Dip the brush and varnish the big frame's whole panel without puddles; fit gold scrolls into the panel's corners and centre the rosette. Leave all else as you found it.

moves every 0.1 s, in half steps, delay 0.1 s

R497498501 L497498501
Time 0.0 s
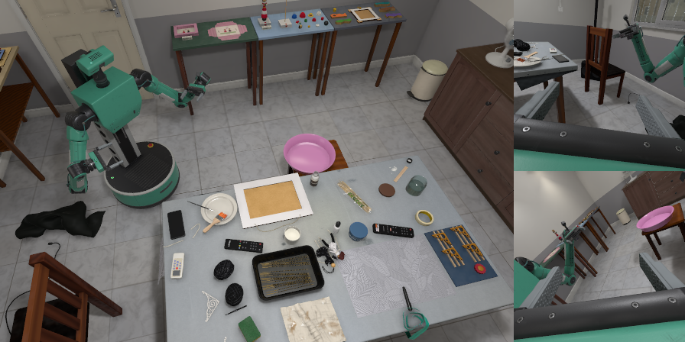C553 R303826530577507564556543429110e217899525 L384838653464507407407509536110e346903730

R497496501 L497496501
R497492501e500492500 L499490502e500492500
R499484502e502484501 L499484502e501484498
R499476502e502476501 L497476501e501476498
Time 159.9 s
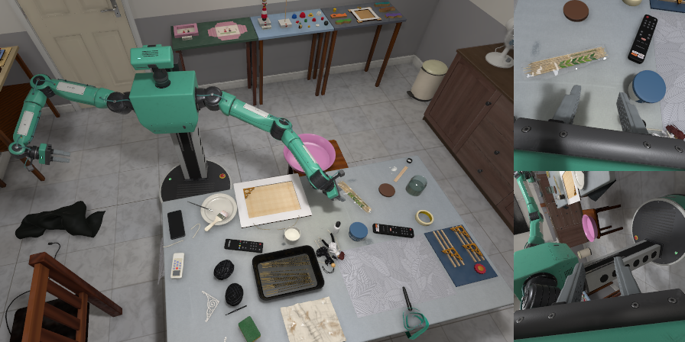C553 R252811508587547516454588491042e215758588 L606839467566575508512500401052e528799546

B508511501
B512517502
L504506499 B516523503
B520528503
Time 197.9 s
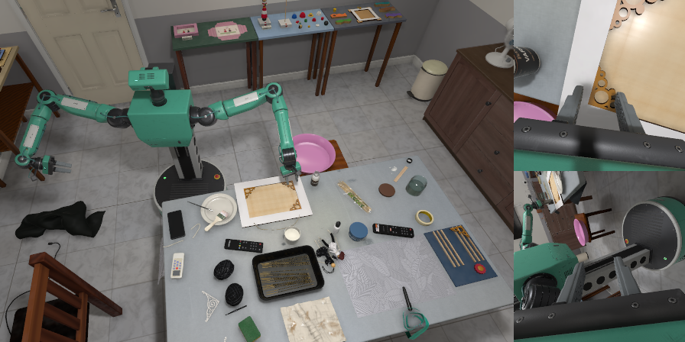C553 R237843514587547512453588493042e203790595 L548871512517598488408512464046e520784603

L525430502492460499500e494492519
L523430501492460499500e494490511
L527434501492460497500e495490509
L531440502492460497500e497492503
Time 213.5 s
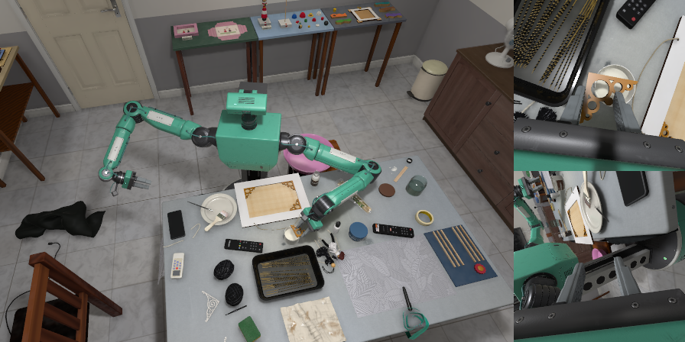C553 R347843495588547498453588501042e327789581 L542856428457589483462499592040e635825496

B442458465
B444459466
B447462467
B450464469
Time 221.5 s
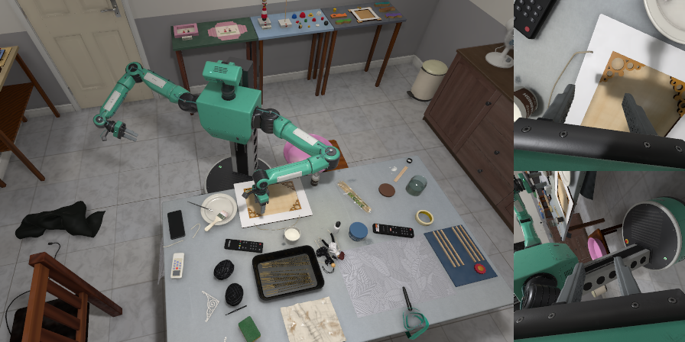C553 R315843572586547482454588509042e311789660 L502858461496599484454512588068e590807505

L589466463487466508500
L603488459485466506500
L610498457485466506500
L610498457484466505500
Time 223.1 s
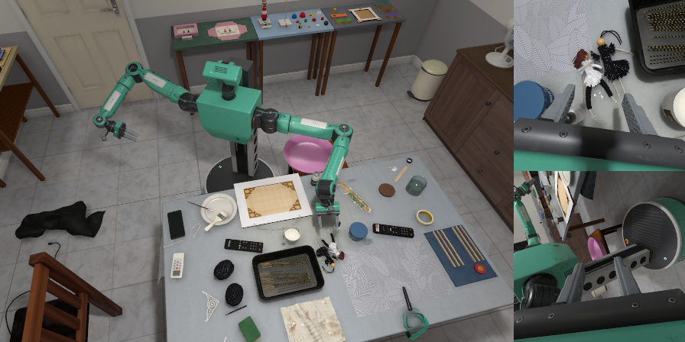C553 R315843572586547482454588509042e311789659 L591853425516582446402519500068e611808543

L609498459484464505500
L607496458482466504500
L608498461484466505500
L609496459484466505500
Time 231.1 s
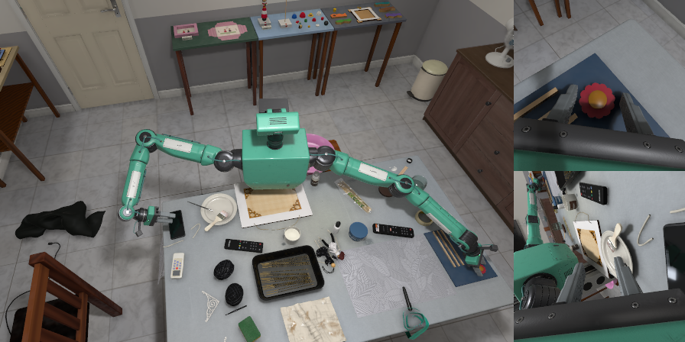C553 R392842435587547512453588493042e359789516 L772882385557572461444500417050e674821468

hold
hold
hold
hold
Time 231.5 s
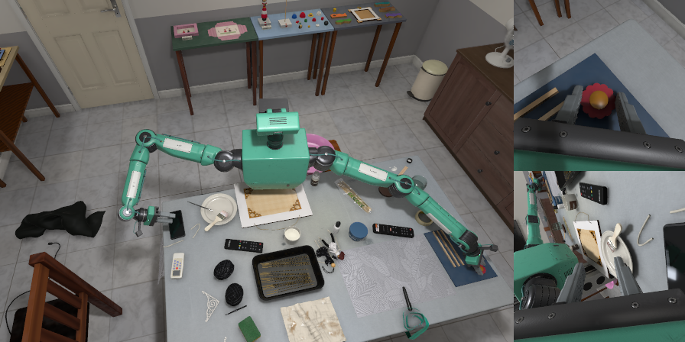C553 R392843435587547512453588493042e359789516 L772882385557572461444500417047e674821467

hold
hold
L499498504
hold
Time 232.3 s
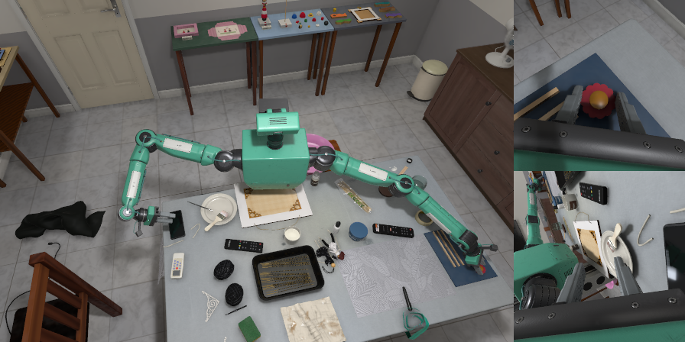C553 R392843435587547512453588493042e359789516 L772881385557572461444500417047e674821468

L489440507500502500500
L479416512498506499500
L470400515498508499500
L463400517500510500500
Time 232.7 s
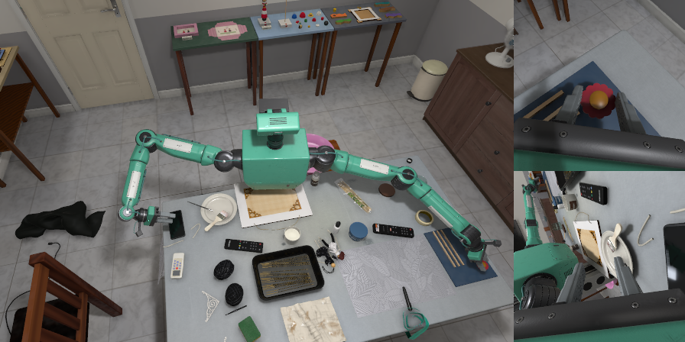C553 R392842435587547512453588493042e359789516 L768866387556572459441500419047e678813480

L451416519500510500500
L440438528500510500500
L423464535500510500500
L410484541500510500500
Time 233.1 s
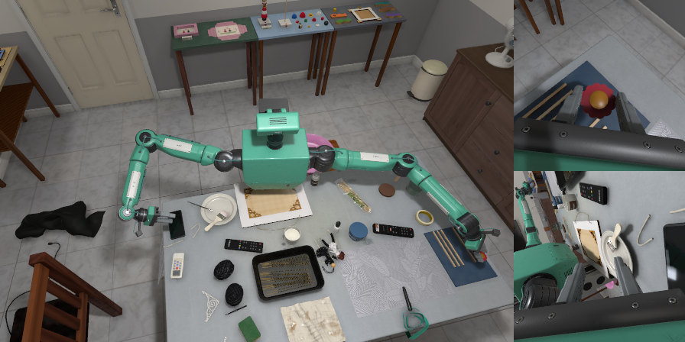C553 R392843435587547512453588493042e359789516 L756853392554572455436500423047e680809497

L400498544499510502500
L400500546499510502500e496494585
Re499506502 L398500545499510502500e492498580
L398500544502510501500e490498573
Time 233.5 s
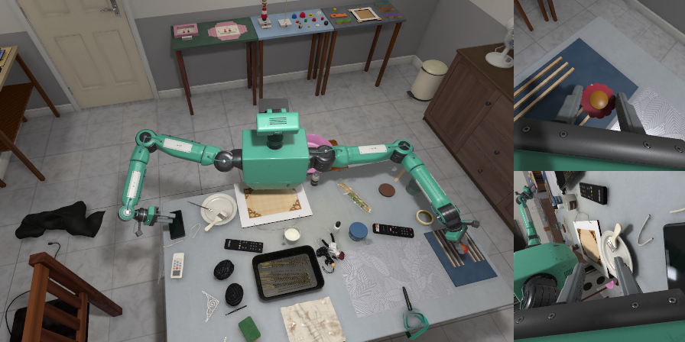C553 R392843435587547512453588493042e359790516 L735853401551571451431500428047e680807516

L398500544501508503500e487494568
L400504546501508503500e486496565
L400502546499510502500
L400500544500510500500
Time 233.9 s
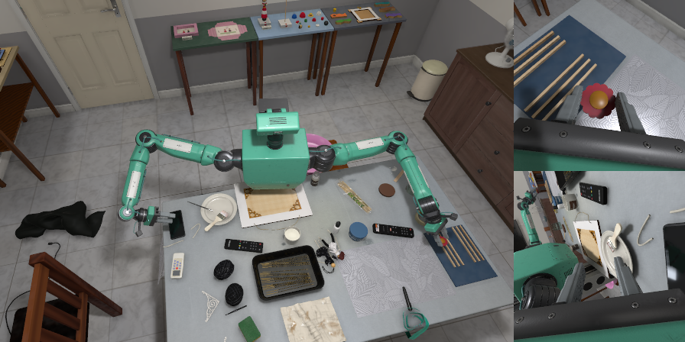C553 R392843435587547512453588493042e359790516 L714852410547571448426500432047e677806530

L400502544502510501500
L405502542501510503500
L427502534e486498535
L452502524499504502500e490506522
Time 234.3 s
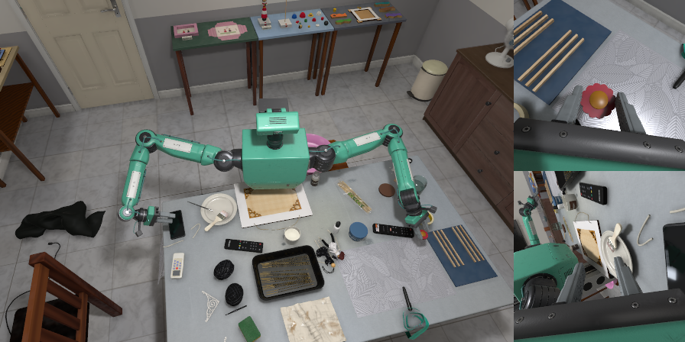C553 R392843435587547512454588493042e359790516 L695852418544571446423500437047e673805540

L477502511e495506513
L492502504500502500500e498500506
hold
hold
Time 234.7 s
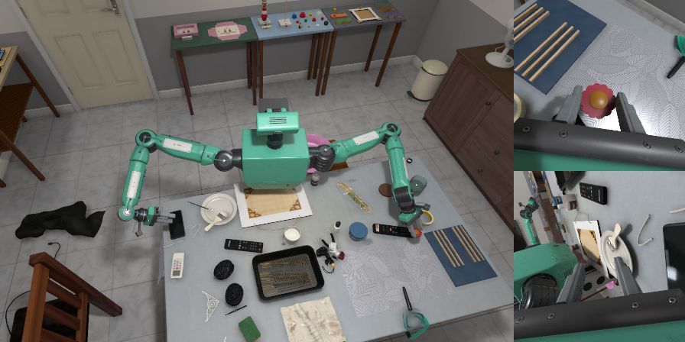C553 R392843435587547512453588493042e359790516 L692853420543572445422500438047e672806542

hold
B498497499
B495493498
B491488496
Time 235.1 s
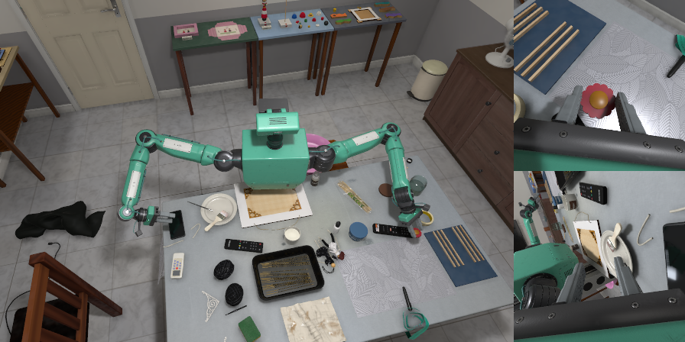C553 R391842436587547512453588494042e357790517 L691853420543572445421500438047e671806542

B487482494
B483477492
B480472491
B477468489
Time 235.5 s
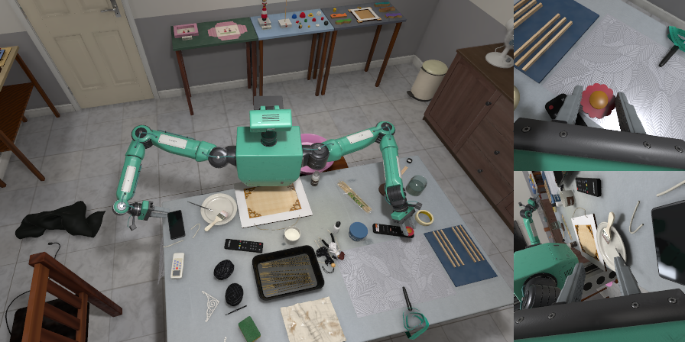C553 R380842445588547510453588494042e348790527 L680853423542572444420500440047e662806545

B473463488
B470460486
L499496504 B467456485
B464452484
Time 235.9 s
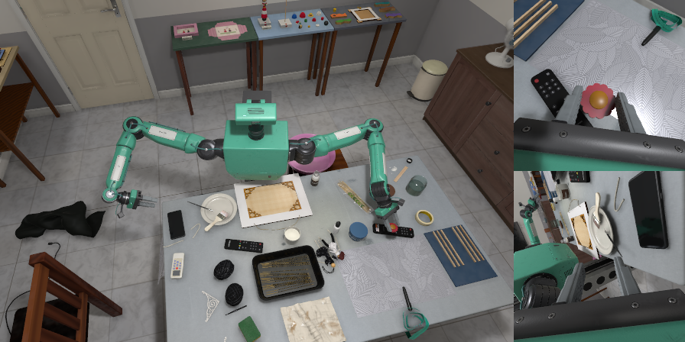C553 R361842463588547506453588496042e332790546 L659853428540572443418500443047e647806551

B462448483
B460446482
B458444481
B456442480
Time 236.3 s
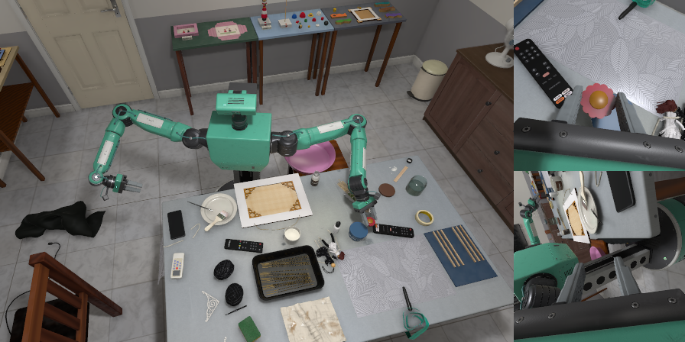C553 R335843487588547502453588499042e311790572 L632853437537572441415500447047e626806561

B455441480
B455440479
B454439479
B454438479
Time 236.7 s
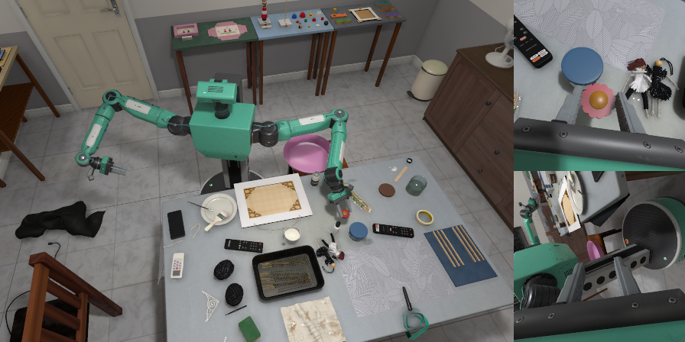C553 R308843517588547497453588502042e290790602 L601853449533572439412500452047e603806573

B454439480
B455440480
B456441480
B457442480
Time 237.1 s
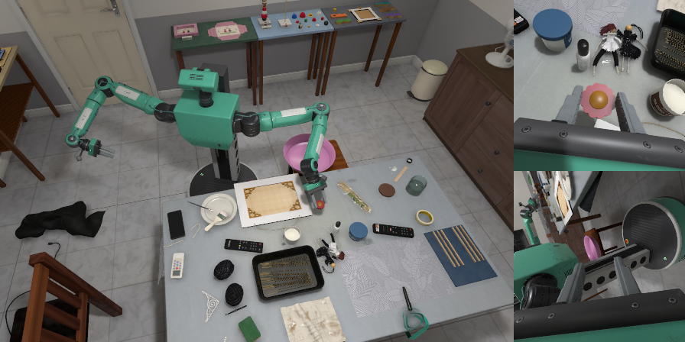C553 R283843548588547491453588504042e269790634 L572853463530572437409500458047e581806587

B458444481
B460447482
B463450483
B465453484
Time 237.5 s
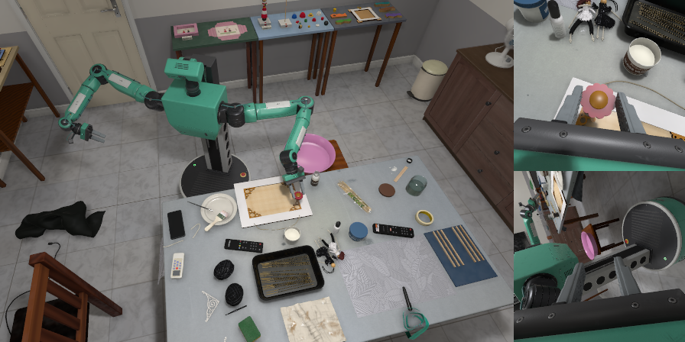C553 R262843577587547487454588507042e253790664 L546853477526571435407500463047e561806599

B468457485
B471461487
B474465488
B477469490
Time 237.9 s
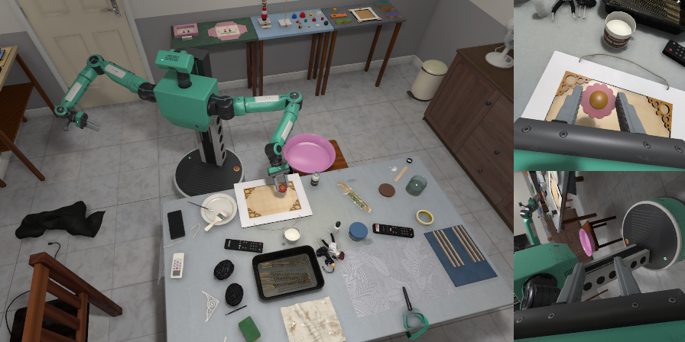C553 R248843599587547483454588509042e242790686 L527853488524572434406500466047e548806610

B481474491
B485479493
B488484494
B492489496
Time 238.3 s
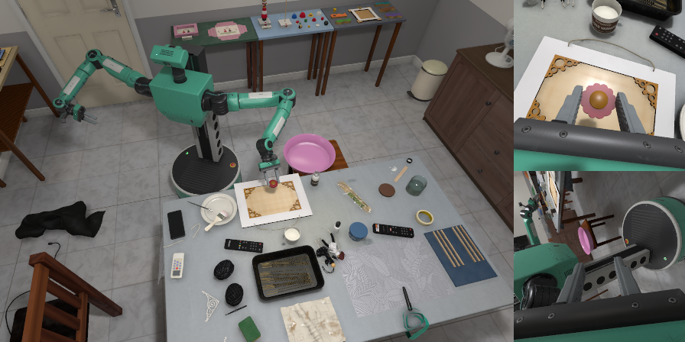C553 R240843612586547481454588510042e237790699 L517853494522572434405500468047e540806616

B496494498
hold
hold
hold
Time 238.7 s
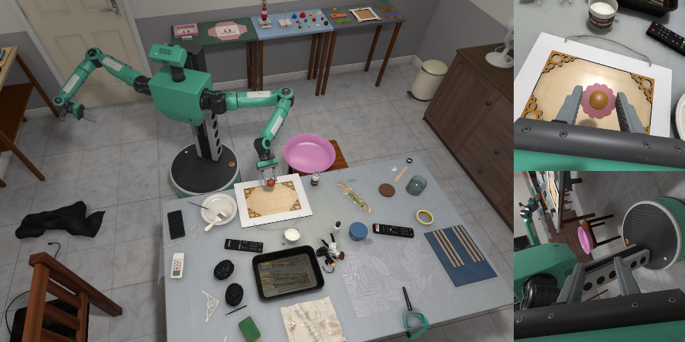C553 R239843613586547481454588510042e236790701 L516853495522572434405500469047e539806617

hold
hold
L501510498
L502526494
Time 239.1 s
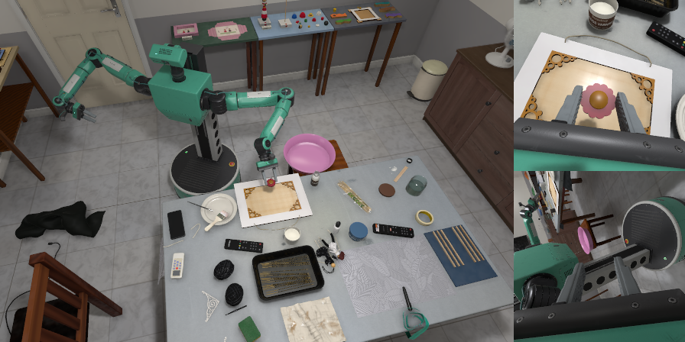C553 R239843613586547481454588510042e236790701 L516854495522572434405500469047e539806616

L504548489
L503566484
L504576482
L505578480
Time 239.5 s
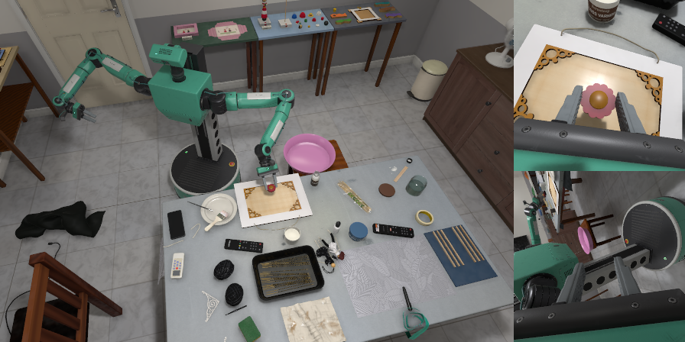C553 R239843613586547481454588510042e236790701 L516866492522572434405500469047e539806611

L504576482
L503570484e500512464
L503552491
L503532497
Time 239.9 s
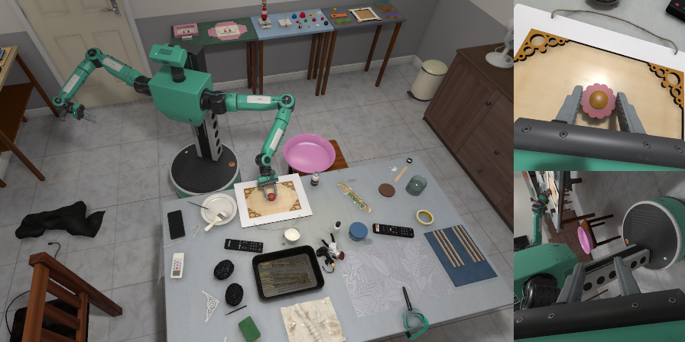C553 R239843613586547481454588510042e236790701 L517881488522572434405500469047e539808603

L501516503
L499508502
L499504502
hold
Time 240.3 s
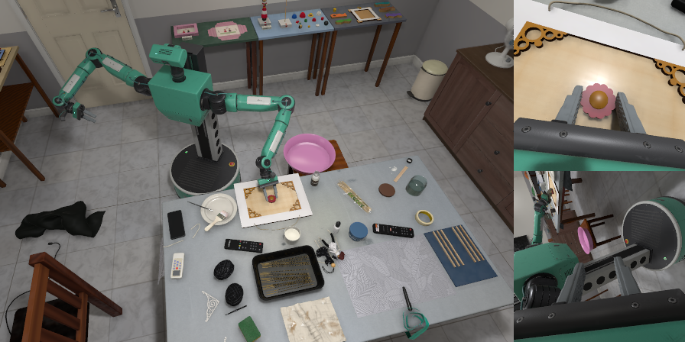C553 R239843613586547481454588510042e236790701 L517883488522571434405500469047e539808602

hold
L501500503500500500514
L501498503
hold
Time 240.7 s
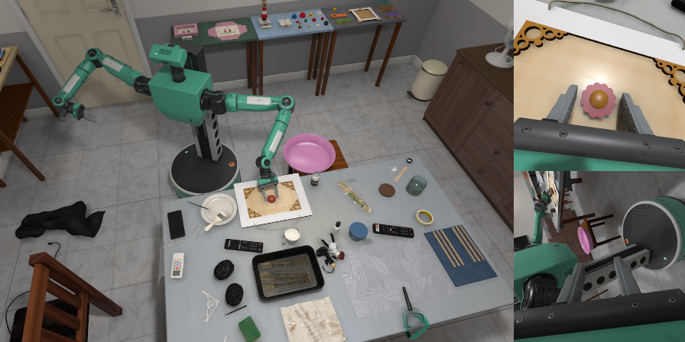C553 R239843613586547481454588510042e236790701 L517883488522571433405500469061e539808603

L500494500
L500484500
L499470502
L495448513
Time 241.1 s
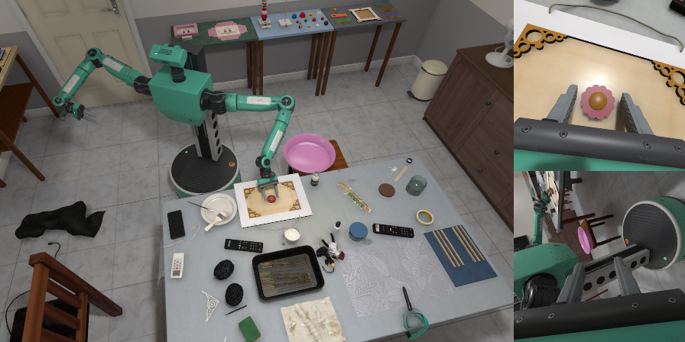C553 R239843613586547481454588510042e236790701 L517880488522571434405500469061e539807604

L488428521
L480412535
L472402543e500498551
Re499498497 L471400549e499500552
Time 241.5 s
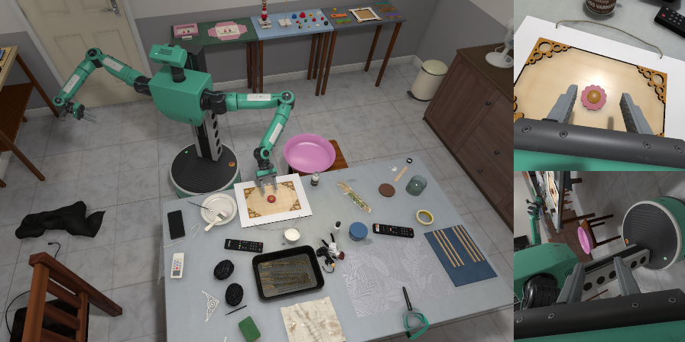C553 R239843613586547481454588510042e236790701 L513863494522571434405500469061e539806613

L471404547e497500546
L476426538e497498533
L483446526e498498518
L494474513e499504508
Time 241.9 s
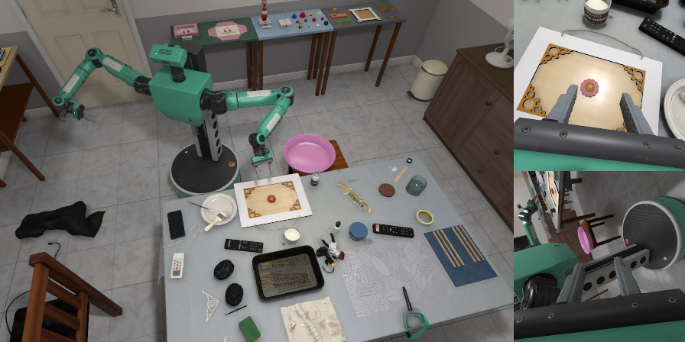C553 R239843613586547481454588510042e236790701 L508847502522571433405500469061e539806621

Le501502504
L502500501
hold
hold
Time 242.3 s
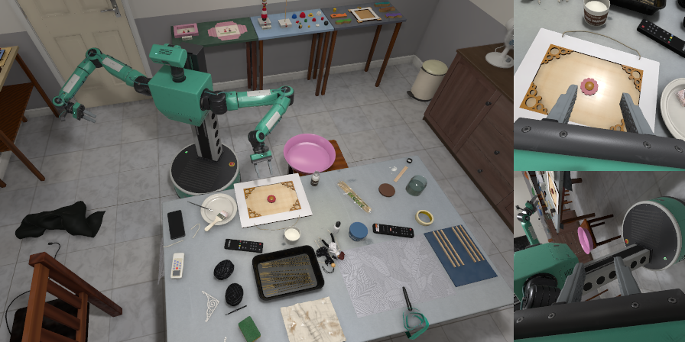C553 R239843613586547481454588510042e236790701 L507846503522571434405500469061e539806621

hold
hold
hold
hold
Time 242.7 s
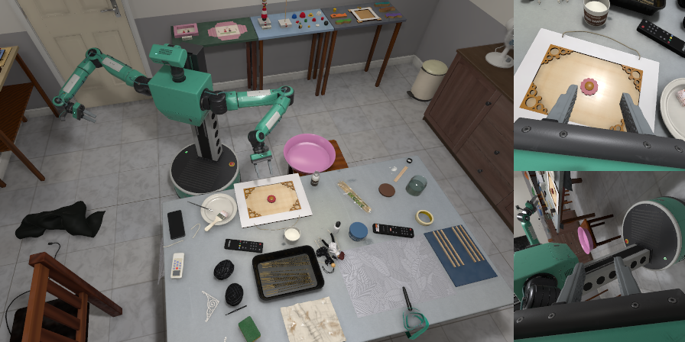C553 R239843613586547481454588510042e236790701 L507846503522571433405500469061e539806621

hold
hold
hold
hold
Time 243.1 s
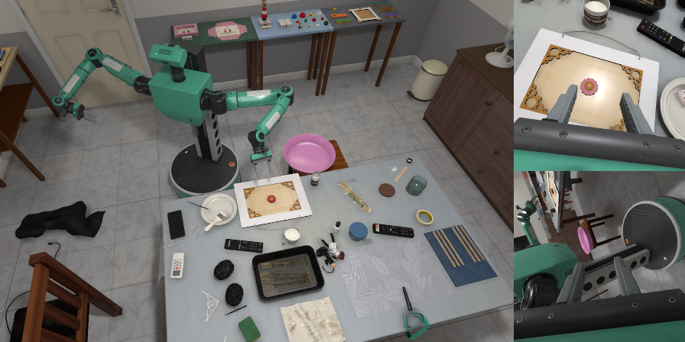C553 R239843613586547481454588510042e236790701 L507846503522571433405500469061e539806621

hold
hold
hold
hold
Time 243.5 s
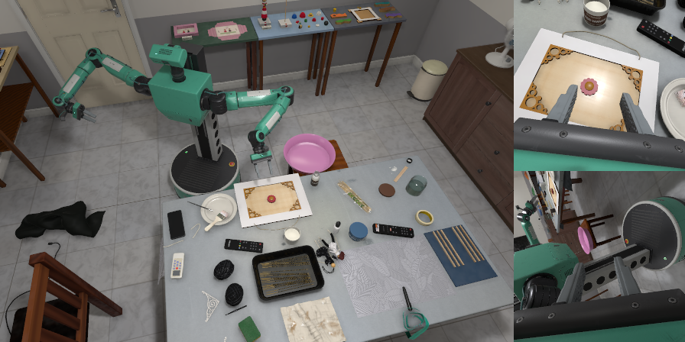C553 R239843613586547481454588510042e236790701 L507846503522571433405500469061e539806621

done
